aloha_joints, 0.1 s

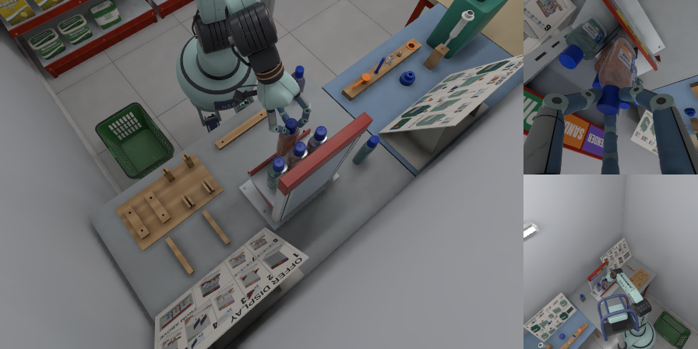R joints 4 -14 107 18 55 -133, 419 35 333, 38 22 -90, -53 85 -1, 27, tips 0 -22 146, 18 10 146, -19 10 145. Torso joints 185. Base. Camera 726 -189 975, -31 15 -94, 41 91 1
[0.067, -0.239, 1.868, 0.316, 0.966, -2.325, 0.19, 0.000, -0.022, 0.146, 0.018, 0.010, 0.146, -0.019, 0.010, 0.145, 0.185, 0.000, 0.000, 0.000]

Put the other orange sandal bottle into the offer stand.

[0.070, -0.244, 1.896, 0.337, 0.928, -2.348, 0.09, 0.000, -0.010, 0.141, 0.005, 0.001, 0.139, -0.008, 0.002, 0.140, 0.185, 0.000, 0.000, 0.000]
